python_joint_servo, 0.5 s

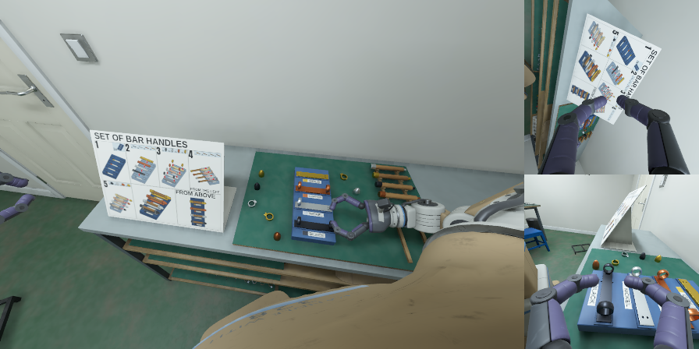R joints 27 86 -108 104 44 40 136, 250 -332 915, 56 79 -25, 83 -55 9, 33, tips 0 -25 131, 0 24 131. L joints 121 71 -108 119 -46 6 -46, 462 271 1131, 55 -51 -67, 77 0 64, 14, tips 0 16 146, 0 -15 147. Torso joints 545. Base. Head -26 49. Camera 87 -35 1411, 59 -29 -75, -44 -90 0
right.servo_j([0.464, 1.503, -1.881, 1.820, 0.765, 0.697, 2.375])
right.gripper.move(0.033)
right.move_thumb(0.000, -0.025, 0.131)
right.move_index(0.000, 0.024, 0.131)
left.servo_j([2.105, 1.236, -1.881, 2.073, -0.807, 0.113, -0.810])
left.gripper.move(0.014)
left.move_thumb(0.000, 0.016, 0.146)
left.move_index(0.000, -0.015, 0.147)
torso.move(0.545)
base.move(0.000, 0.000, 0.000)
head.move(-0.452, 0.850)

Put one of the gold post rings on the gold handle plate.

right.servo_j([0.658, 1.615, -1.657, 2.202, 0.158, 0.168, 1.623])
right.gripper.move(0.035)
right.move_thumb(0.000, -0.026, 0.131)
right.move_index(0.000, 0.026, 0.131)
